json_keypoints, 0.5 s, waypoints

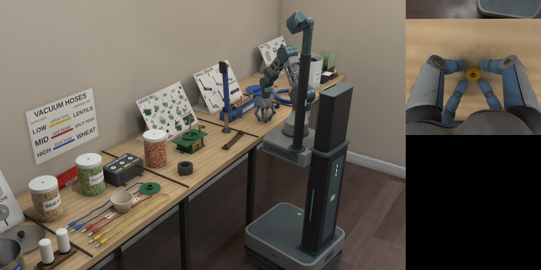R 446 -224 18, 0 0 -100, 61 79 0, 43, tips 0 -31 157, 31 0 157, 0 31 157, -31 0 157. Base. Camera -1194 2016 1280, 63 -63 -45, -71 -70 -1
{"arm": {"points": [445.6, -224.3, 137.5, 426.4, -249.2, 17.5, 464.6, -199.5, 17.5], "thumb": [0.0, -30.6, 157.3], "index": [30.9, 0.0, 157.3], "middle": [0.0, 31.0, 157.3], "ring": [-31.0, 0.0, 157.3]}, "base": [0.0, 0.0, 0.000]}

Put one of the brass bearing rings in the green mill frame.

{"arm": {"points": [445.9, -224.4, 134.4, 430.9, -243.3, 14.5, 460.0, -205.5, 14.3], "thumb": [0.0, -22.6, 157.3], "index": [23.0, 0.0, 157.4], "middle": [0.0, 22.9, 157.3], "ring": [-23.1, 0.0, 157.3]}}
